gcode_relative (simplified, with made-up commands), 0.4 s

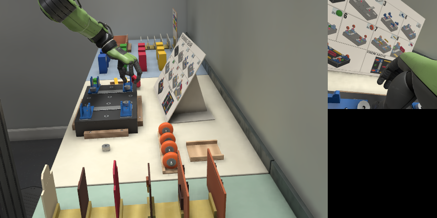R 234 -513 115, 2 -8 -100, -2 -100 8, 34, tips 15 23 124, 24 71 126, 6 71 125, -10 40 66. Base. Camera -987 -1122 566, 86 33 -39, 35 -94 -3

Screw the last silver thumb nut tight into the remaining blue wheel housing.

G91 G1 X-20.9 Y-35.3 Z25.2 A-2.3 B-1.3 C8.8 S33.9
